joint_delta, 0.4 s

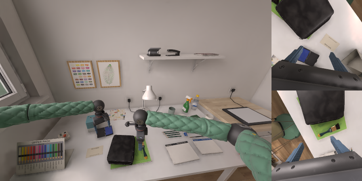R joints 71 27 -85 119 73 -95 -6, 585 48 205, 0 -1 -100, 99 12 0, 90. L joints 84 64 -99 113 86 -77 -86, 671 352 182, -7 -6 -100, -70 72 1, 90. Torso joints 739. Base. Camera 155 17 790, 89 13 -43, 14 -99 0

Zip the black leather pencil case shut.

done
